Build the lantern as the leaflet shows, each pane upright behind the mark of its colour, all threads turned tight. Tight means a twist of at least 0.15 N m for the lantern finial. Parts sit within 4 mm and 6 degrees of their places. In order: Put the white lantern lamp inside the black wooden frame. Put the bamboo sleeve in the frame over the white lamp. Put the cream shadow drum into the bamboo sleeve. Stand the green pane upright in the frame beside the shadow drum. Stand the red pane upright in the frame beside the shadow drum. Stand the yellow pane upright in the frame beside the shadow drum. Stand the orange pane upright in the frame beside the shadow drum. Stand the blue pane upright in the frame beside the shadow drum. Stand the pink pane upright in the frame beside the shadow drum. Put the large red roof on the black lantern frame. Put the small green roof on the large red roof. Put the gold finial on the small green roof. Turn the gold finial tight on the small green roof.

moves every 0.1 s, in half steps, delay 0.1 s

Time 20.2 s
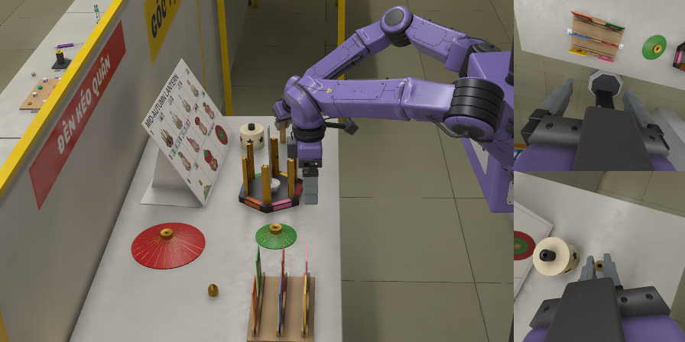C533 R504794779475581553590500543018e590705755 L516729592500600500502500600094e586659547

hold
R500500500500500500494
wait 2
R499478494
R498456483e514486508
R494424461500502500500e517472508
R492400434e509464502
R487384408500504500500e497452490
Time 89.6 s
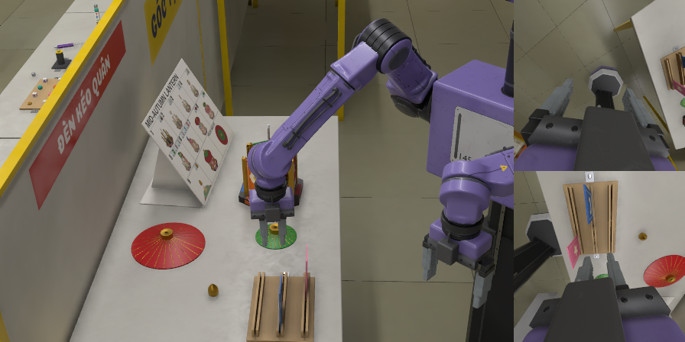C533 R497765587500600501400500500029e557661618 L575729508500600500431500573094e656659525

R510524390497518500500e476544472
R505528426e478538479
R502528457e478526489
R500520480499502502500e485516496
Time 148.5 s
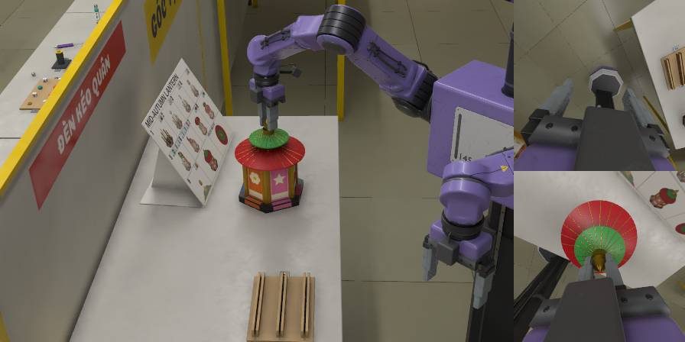C533 R495753705500600500458500591024e536661642 L575729508500600500431500573094e656659525

R500504500500650500500
R500504500500650500500e487526480
R499504502500650500500
R499504502500650500500e489522484
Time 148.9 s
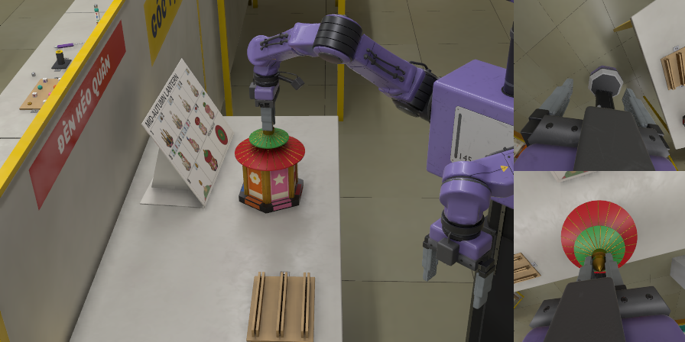C533 R495753705500600500541500591024e534665639 L575729508500600500431500573094e656659525

R499504502500650500500
R499504502500650500500e490518487
R499504502500650500500
R499504502500650500500e493516490
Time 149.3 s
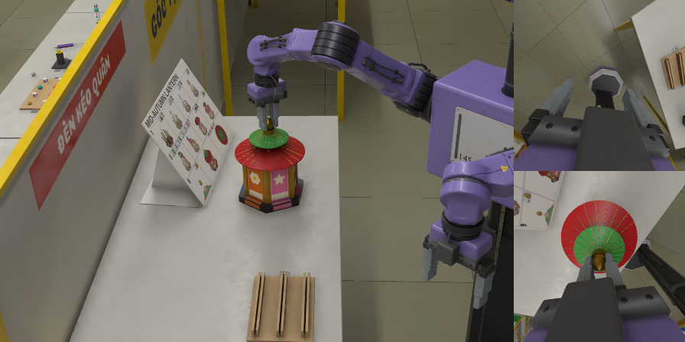C533 R495753705500600500595500530024e533667637 L575729508500600500431500573094e656659525

R499504502500650500500
R499504502500650500500e492518491
R502504501500650500500
R502504501500650500500e493514492
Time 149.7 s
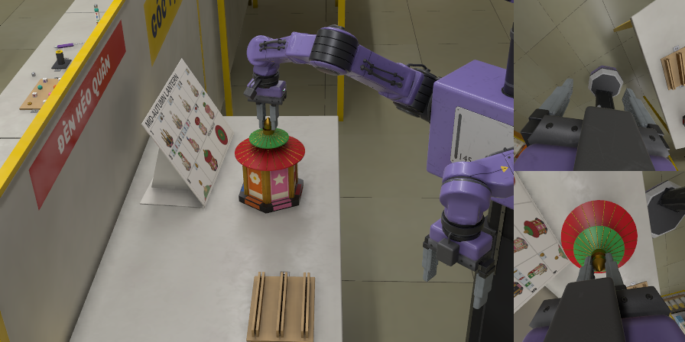C533 R495753705500600500586500449024e532670636 L575729508500600500431500573094e656659525

R502504501500642500500
R502504501500602500500
R502504501500558500500
hold
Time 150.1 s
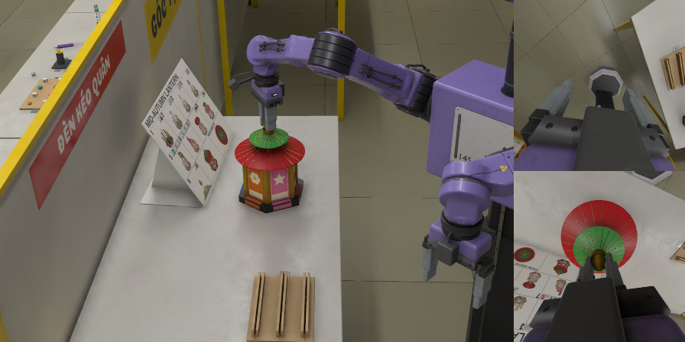C533 R495753705500600500531500405024e532670635 L575729508500600500431500573094e656659525

hold
hold
hold
R500500500
hold
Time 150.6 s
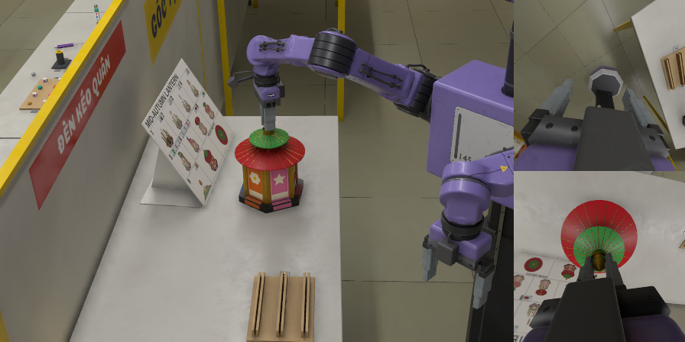C533 R495753705500600500525500403024e532670635 L575729508500600500431500573094e656659525

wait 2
R502502501500452500514
R502504501500406500500e502496504
R502502501500366500500
R500500500500354500500e504492505
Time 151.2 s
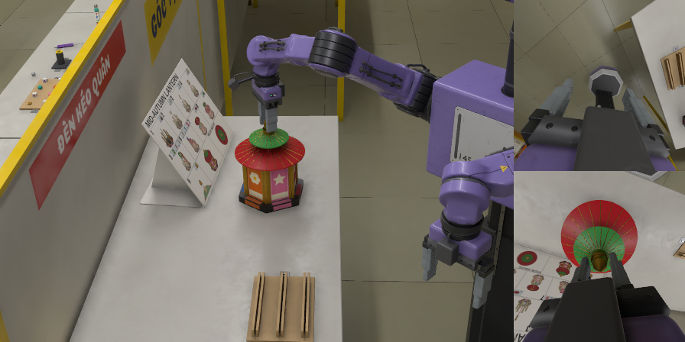C533 R495753705500600500553500415038e532669636 L575729508500600500431500573094e656659525

R500498500500350500500
R500498500500350500500e505488506
R500498500500350500500
R500498500500350500500e507488508
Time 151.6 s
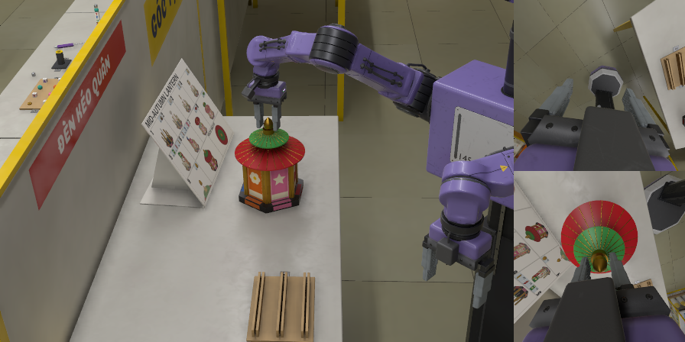C533 R495753705500600500598500482038e533667637 L575729508500600500431500573094e656659525

R500498500500350500500
R500500500500350500500e507486510
R500500500500350500500
R500500500500350500500e508484513
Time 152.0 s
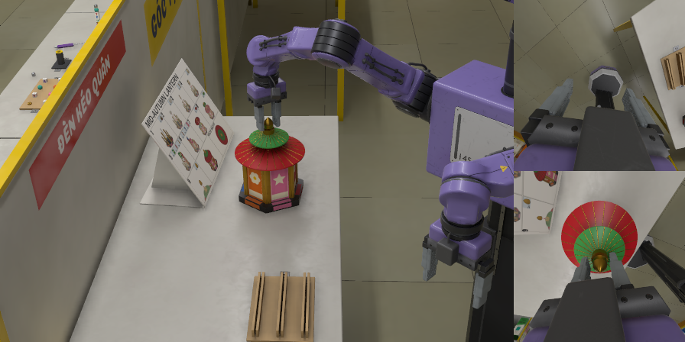C533 R495753705500600500579500562038e535665639 L575729508500600500431500573094e656659525

R502500501500350500500
R502500501500352500500e511482516
R503500500500352500500
R501500498500350500500e513478520
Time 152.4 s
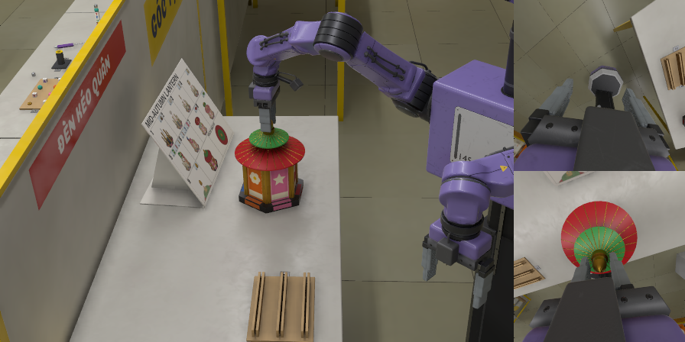C533 R495753705500600500506500600038e536661642 L575729508500600500431500573094e656659525

R500500500500350500500
R500498500500350500500e514476525
R500500500500350500500
R500500500500350500500e518476529
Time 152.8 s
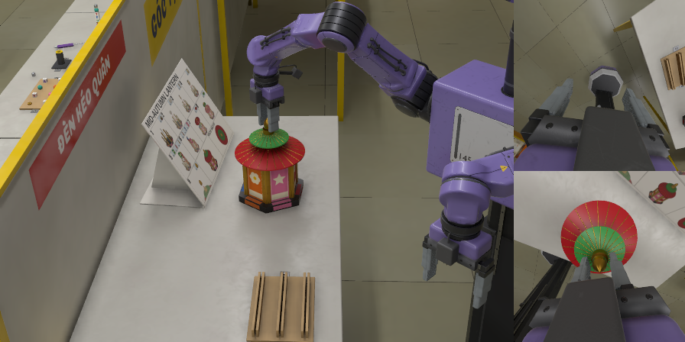C533 R495753705500600500430500571038e539657647 L575729508500600500431500573094e656659525

R500500500500350500500
R500498500500350500500e522474537
R500498500500350500500
R500498500500366500500e523476540
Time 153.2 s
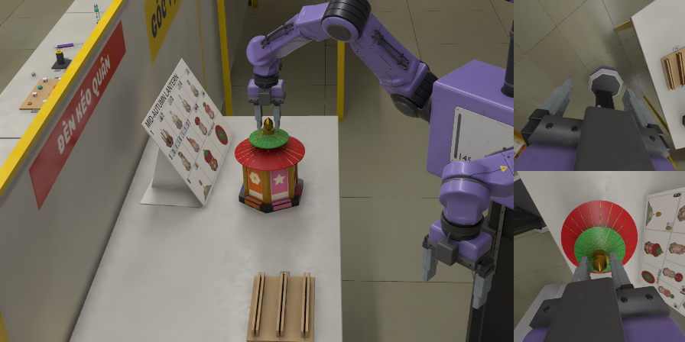C533 R495753705501600500400501494038e542653653 L575729508500600500431500573094e656659525

R500500500500444500500
R500500500500536500462e492508484
R500500500502608501500
R500500500502640501500e476528455
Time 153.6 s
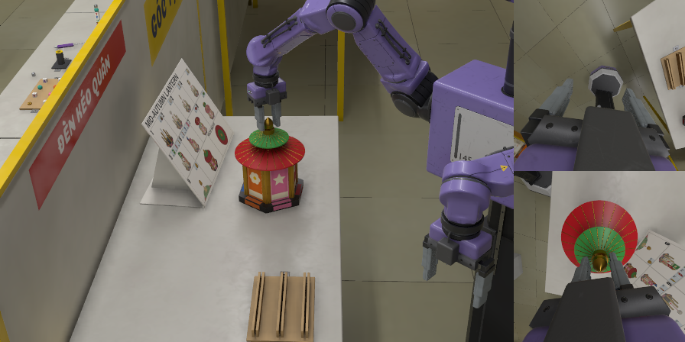C533 R495753705501600500405500469025e542652653 L575729508500600500431500573094e656659525

R500502500502648501500
R500502500500650500500e476532459
R500504500500650500500
R500504500500650500500e478530466
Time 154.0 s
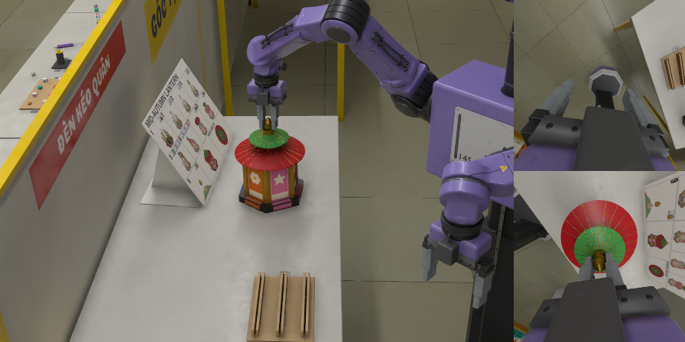C533 R495753705500600500413500549025e539657647 L575729508500600500431500573094e656659525

R500504500500650500500
R500504500500648500500e482528471
R500504500500648500500
R500504500501650498500e485528476
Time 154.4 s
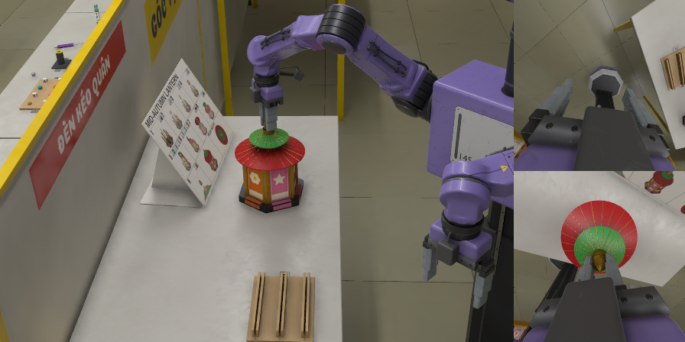C533 R495753705500600500478500598025e536661642 L575729508500600500431500573094e656659525

R500504500501650498500
R500504500500650500500e486524482
R500504500500650500500
R500504500500650500500e488522483
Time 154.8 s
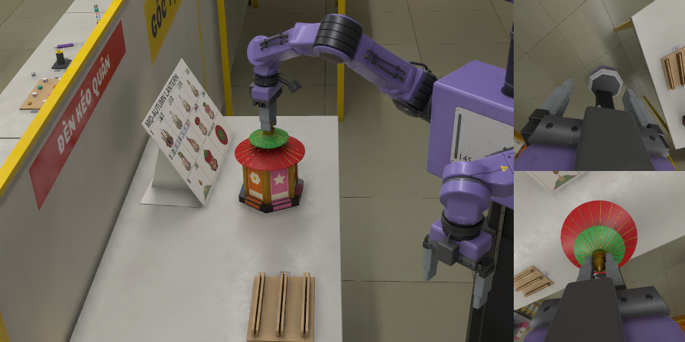C533 R495753705500600500550500587025e535664640 L575729508500600500431500573094e656659525

R500504500500650500500
R500504500500650500500e490520487
R500504500500650500500
R500504500500650500500e491518488
